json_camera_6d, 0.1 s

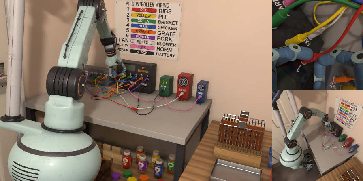R -113 -85 1735, 18 81 55, -98 16 7, 7, tips 0 -17 136, 5 7 131, -6 7 131. Base. Camera 529, 4 -95 -30
{"arm": {"position": [-0.113, -0.085, 1.735], "rotation": [0.030, 0.556, -0.831, -0.984, 0.165, 0.074], "gripper": 0.007, "thumb": [0.000, -0.017, 0.136], "index": [0.005, 0.007, 0.131], "middle": [-0.006, 0.007, 0.131]}, "base": [0.000, 0.000, 0.000]}

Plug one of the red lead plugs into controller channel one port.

{"arm": {"position": [-0.114, -0.087, 1.737], "rotation": [0.046, 0.565, -0.824, -0.983, 0.171, 0.063], "gripper": 0.000, "thumb": [0.000, -0.012, 0.130], "index": [0.006, 0.004, 0.129], "middle": [-0.008, 0.005, 0.129]}, "base": [0.000, 0.000, 0.000]}
